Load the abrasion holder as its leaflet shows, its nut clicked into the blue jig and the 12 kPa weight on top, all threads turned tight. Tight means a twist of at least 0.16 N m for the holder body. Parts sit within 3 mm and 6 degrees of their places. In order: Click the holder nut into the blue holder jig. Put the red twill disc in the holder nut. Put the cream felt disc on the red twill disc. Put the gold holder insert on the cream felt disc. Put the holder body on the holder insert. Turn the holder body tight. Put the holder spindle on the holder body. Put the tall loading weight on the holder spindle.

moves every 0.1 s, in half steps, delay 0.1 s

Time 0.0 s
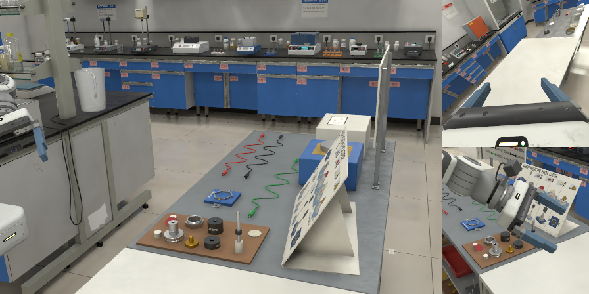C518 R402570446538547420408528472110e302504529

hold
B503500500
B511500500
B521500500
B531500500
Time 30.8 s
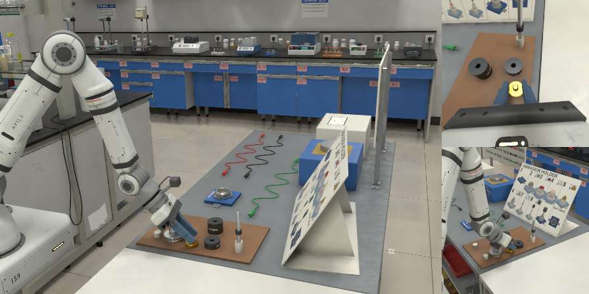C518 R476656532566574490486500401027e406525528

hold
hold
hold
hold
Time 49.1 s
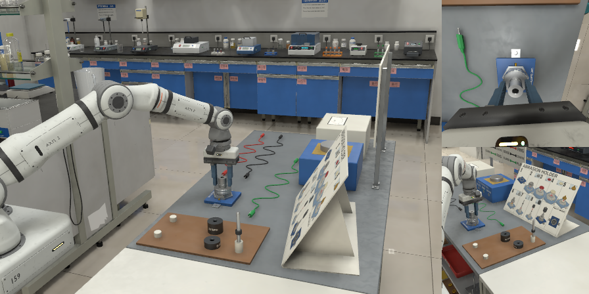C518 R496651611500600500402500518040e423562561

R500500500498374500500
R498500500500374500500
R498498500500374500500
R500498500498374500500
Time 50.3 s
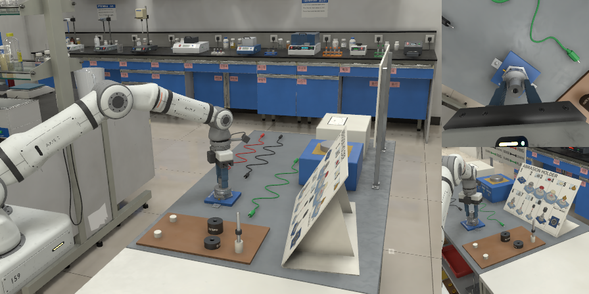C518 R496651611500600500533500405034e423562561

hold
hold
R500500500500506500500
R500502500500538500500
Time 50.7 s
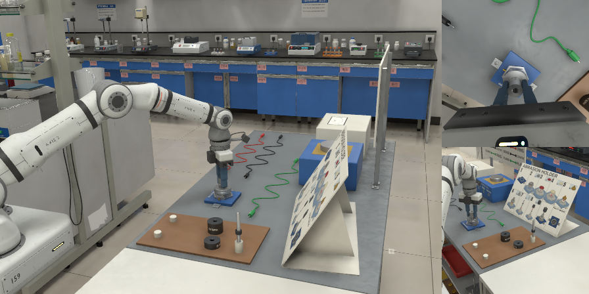C518 R496651611500600500532500405028e423561561

R500504500500574500500
R502504500502602500500
R502506500502618500500
R502506500502624500500
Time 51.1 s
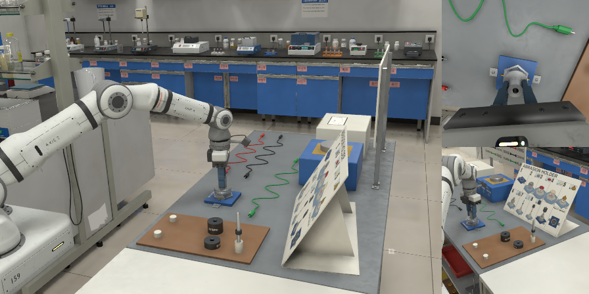C518 R496651611500600500467500406028e423562561

R500504500502626500500
R500504500502626500500
R500504500502626498500
R500504500502626498500
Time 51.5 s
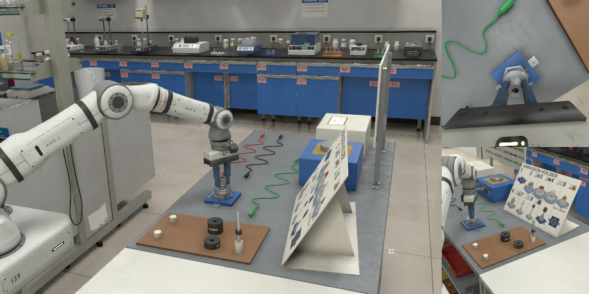C518 R496651611500600499406499466028e423562561

R500504500502626498500
R500504500502628500500
R500506500502628500500
R500504500502626500500
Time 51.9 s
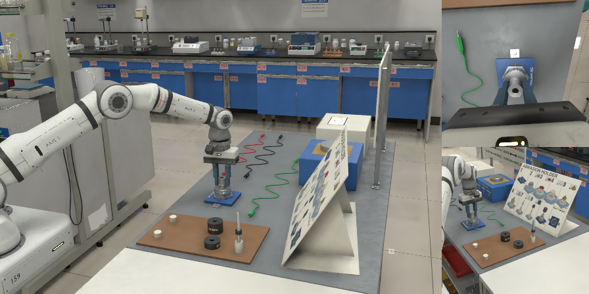C518 R496651611500600500415500552028e423562561

R500504500502626498500
R500504500502626498500
R500504500502626500500
R500504500502626500500
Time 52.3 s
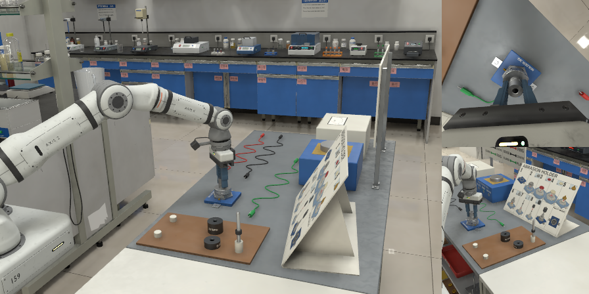C518 R496651611500600500476500597028e423562561

R500504500502626500500
R500504500502626500500
R500504502504626500500
R500504502504626498500
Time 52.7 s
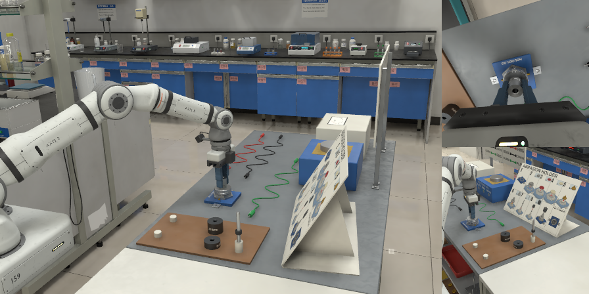C518 R496651611499600499560501580028e423562561

R500504502502626498500
R500504502502626498500
R500504502504626498500
R500504502502620498500
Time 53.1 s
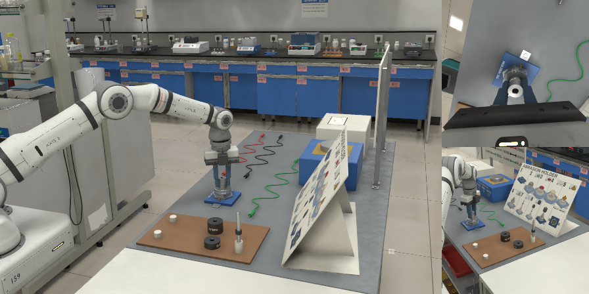C518 R496651611500600499600501503028e423562561

R500504502502608498500
R500504502502580498500
R500504500502552498500
R500504500500526500500
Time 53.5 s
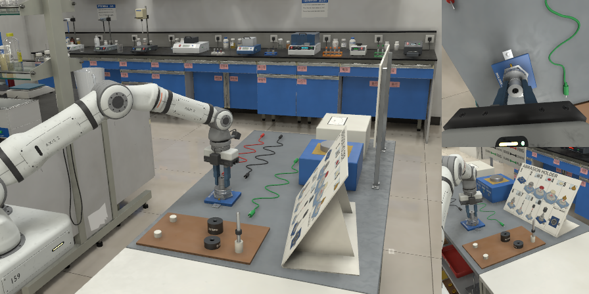C518 R496651611500600500580500440028e423562561

R500504500500510500500
hold
hold
R500504500500500500513
hold
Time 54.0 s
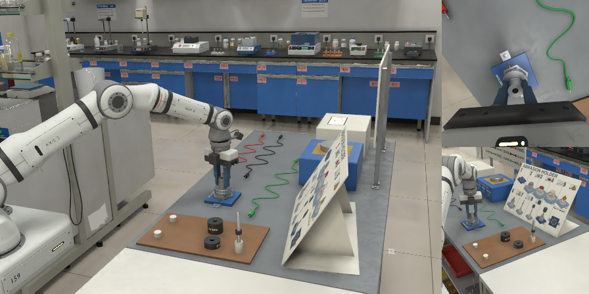C518 R496651611500600500575500434028e423562561

hold
hold
R500500500500494500500
R500500500500462500500
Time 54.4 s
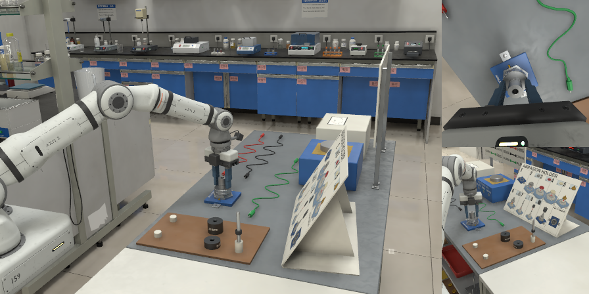C518 R496652611500600500576500435041e423562561

R500500500498426500500
R500498500498398498500
R500498502498384498500
R500498500498376500500
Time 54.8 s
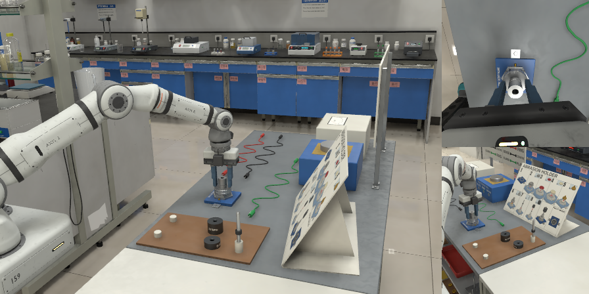C518 R496652611500600500599500484041e423562561

R500500500498374500500
R500500500498374500500
R498498500498374500500
R498498500498374500500
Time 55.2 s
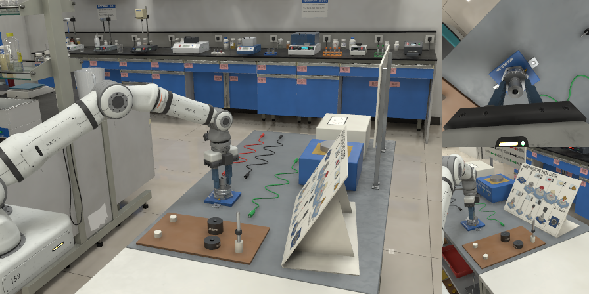C518 R496652611501600500567500575041e423562561

R500498500498376502500
R500500500498376500500
R500500500498374500500
R500498500498374500500
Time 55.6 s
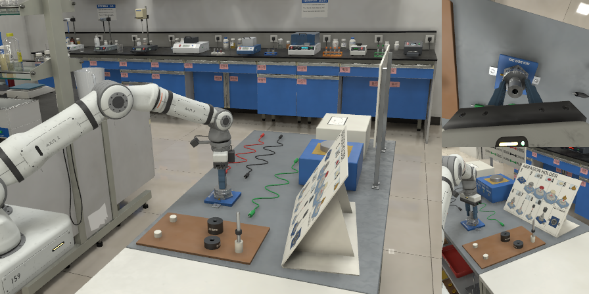C518 R496652611500600500495500600041e423562561

R500498500498374500500
R500500500498374500500
R500500498498374500500
R500498500498376500500
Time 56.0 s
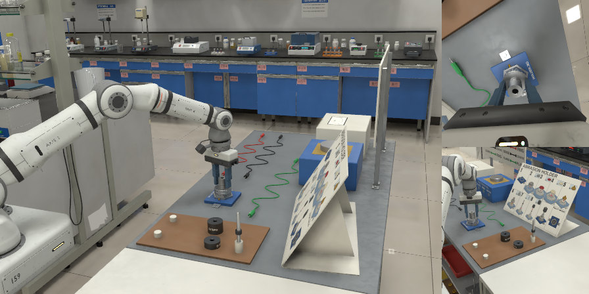C518 R496651611500600500413500549041e423562561

R500500500498376500500
R498500500498374500500
R500500500498374500500
R500498500498374500500
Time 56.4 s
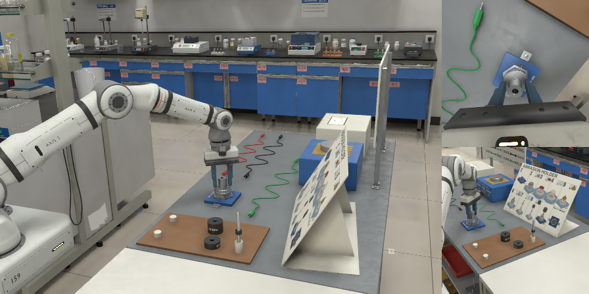C518 R496651611500600500407500463041e423562561

R500498500498374500500
R500498500498374500500
R500498500500376500500
R500500500500382500500
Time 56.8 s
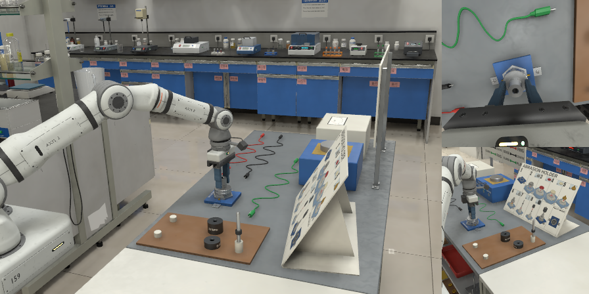C518 R496651611500600500460500408041e423562561

R500500500500394500500
R500500500498420500500
R500500500500448500478
R498500500500474500500
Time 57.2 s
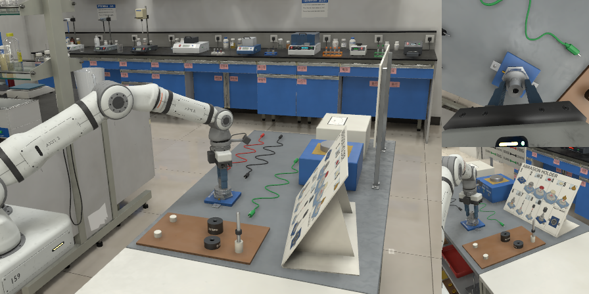C518 R496651611500600500529500404041e423562561

hold
R500498500
hold
hold
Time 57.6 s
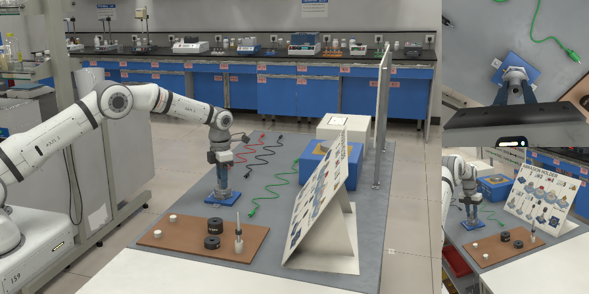C518 R496651611500600500533500405028e423562561

R500500500500506498500
R500502500500538498500
R500504500500574500500
R500504500502602500500
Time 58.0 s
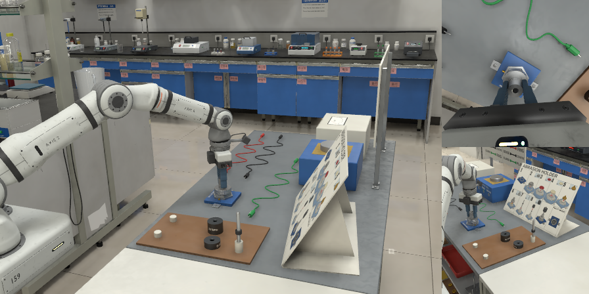C518 R496651611500600500508500400028e423562561

R500504500502618500500
R500504500502626500500
R500504500502626500500
R500504500504626500500
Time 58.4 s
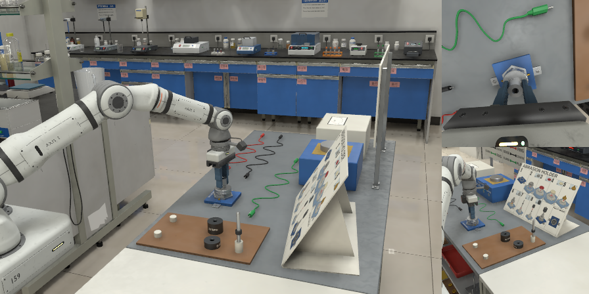C518 R496651611500600499430499429028e423562561

R500504500504626498500
R500504500504626498500
R500504500502626498500
R500504498502628498500
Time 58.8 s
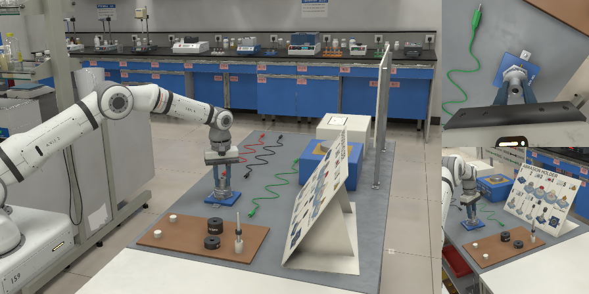C518 R496651611499600500400499499028e423562561

R500504498502628498500
R500504498502626498500
R498504500502626500500
R498504500500626500500
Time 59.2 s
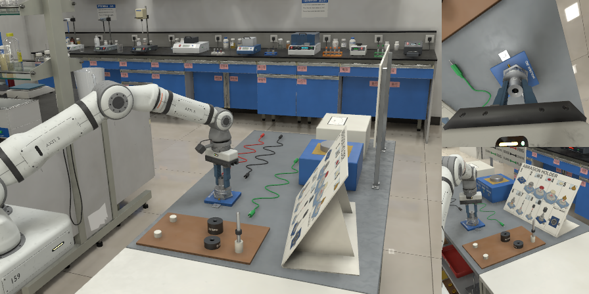C518 R496651611500600500445500584028e423562561

R498504500500626500500
R498504500502626500500
R498504500502628500500
R498504500502628500500
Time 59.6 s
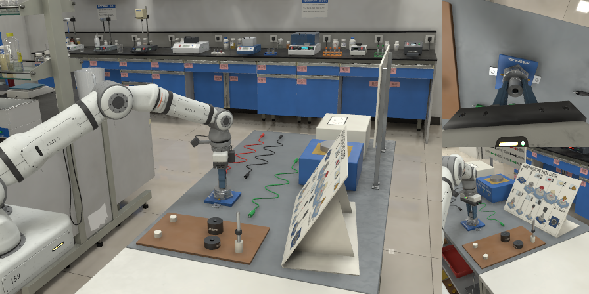C518 R496652611500600499531500595028e423562561

R498504500502626500500
R498504502504626500500
R498504502504626498500
R498504502504626498500
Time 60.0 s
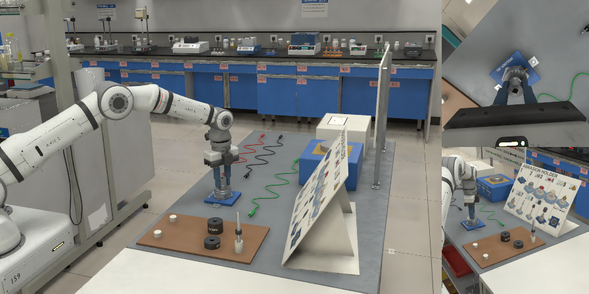C518 R496652611499600499589501545028e423563561

R500504502502624498500
R500504502502620498500
R500504502502608498500
R500504502502582498500
